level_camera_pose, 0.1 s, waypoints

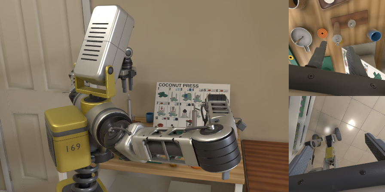R 205 505 837, 0 100 0, 37 0 -93, 110. L -109 459 1596, 0 100 1, 60 -1 80, 41. Base. Camera 720, -1 30 95, 100 3 0
R551626459500600500537500407110 L473615649500600501560499580041 B500500500

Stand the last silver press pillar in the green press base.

R551626459500600500538500407110 L473623649500600501561499579041 B500500501
